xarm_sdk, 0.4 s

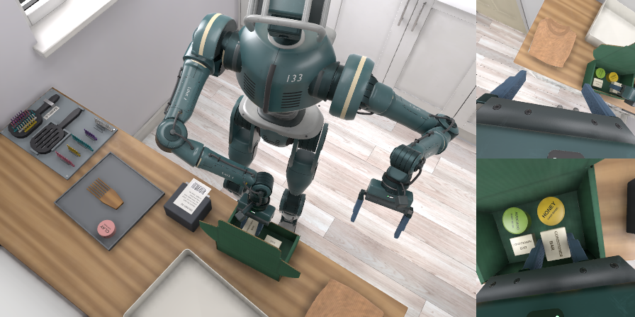R 400 61 61, 30 -3 -95, -9 -100 0, 43. L 340 399 282, 55 0 -83, 1 -100 1, 110. Base. Camera 902 234 1380, -47 -21 -86, -40 92 0
right.set_servo_cartesian([399.7, 60.7, 61.0, 179.8, -17.7, -5.0])
right.set_gripper_position(335)
left.set_servo_cartesian([340.5, 399.0, 281.6, 179.6, -33.4, 0.5])
left.set_gripper_position(850)
base.move(0.0, 0.0, 0.0)

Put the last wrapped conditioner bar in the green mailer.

right.set_servo_cartesian([398.5, 59.7, 21.2, 179.8, -17.6, -4.5])
right.set_gripper_position(451)
left.set_servo_cartesian([340.1, 398.9, 281.6, 179.6, -33.4, 0.5])
base.move(-0.1, -0.1, 0.0)
